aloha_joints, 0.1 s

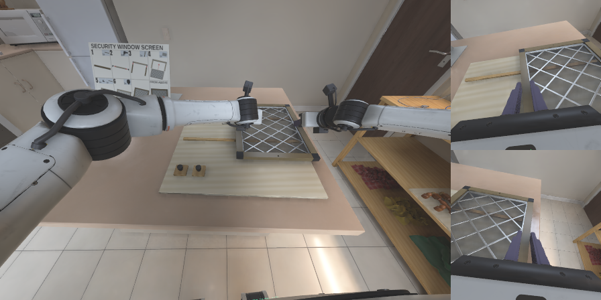R joints 104 61 -119 98 -134 41 68, 656 -372 941, 76 -6 -64, -7 -100 1, 23. L joints 94 -9 -108 59 -128 58 81, 685 -109 947, 76 -8 -64, -11 -99 -1, 23. Torso joints 344. Base. Head -5 45. Camera 152 -7 1316, 70 -6 -71, -9 -100 0
[1.639, -0.165, -1.892, 1.032, -2.235, 1.016, 1.413, 0.18, 1.812, 1.064, -2.082, 1.718, -2.347, 0.711, 1.192, 0.18, 0.344, 0.000, 0.000, 0.000, -0.087, 0.786]

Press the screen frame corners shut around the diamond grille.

[1.644, -0.156, -1.891, 1.048, -2.237, 1.021, 1.417, 0.00, 1.828, 1.065, -2.075, 1.724, -2.326, 0.717, 1.173, 0.00, 0.345, 0.000, 0.000, 0.000, -0.084, 0.786]
